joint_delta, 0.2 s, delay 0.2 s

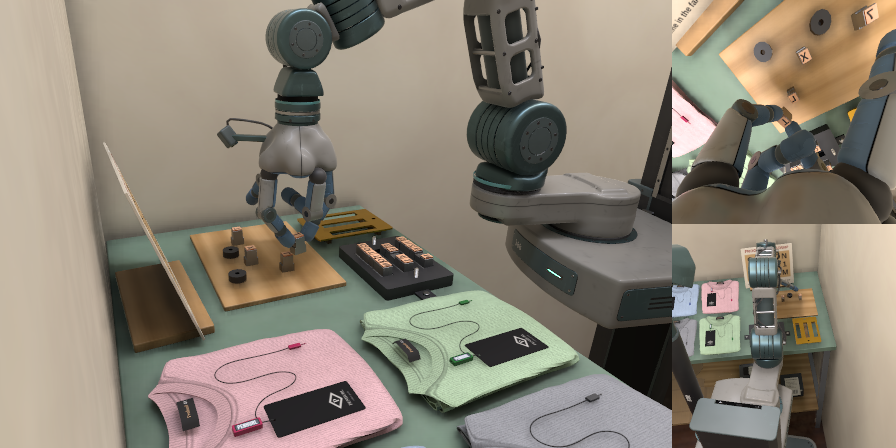R joints 0 -10 12 109 -1 59 161, 577 57 77, 1 1 -100, -88 -48 -1, 13, tips 0 -16 158, 126 0 136, 0 16 157, 23 0 98. Torso joints 542. Base. Camera 650 701 353, -18 -91 -37, -98 19 2

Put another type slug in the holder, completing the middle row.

R581404407605482470045487t500503499i500500500m500496498r500500500 B500500500
